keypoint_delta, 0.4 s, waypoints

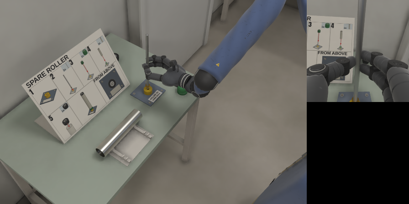R -22 985 1007, -77 14 63, 63 1 77, 5, tips 0 -14 176, 15 13 178, -15 14 178. Base. Camera 1170, 0 77 63, 100 0 0

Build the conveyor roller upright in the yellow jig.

R500503501504501503498501495t500528485i500477489m500478490 B500500500
